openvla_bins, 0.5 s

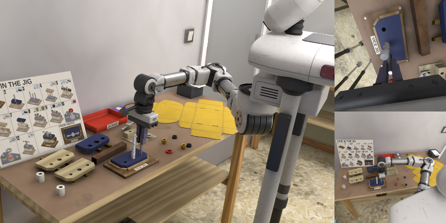R -98 109 1420, -9 92 37, -76 -30 57, 10. Base. Camera 1547, 9 -93 -37

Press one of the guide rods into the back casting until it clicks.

129 116 123 128 128 128 0 128 128 128
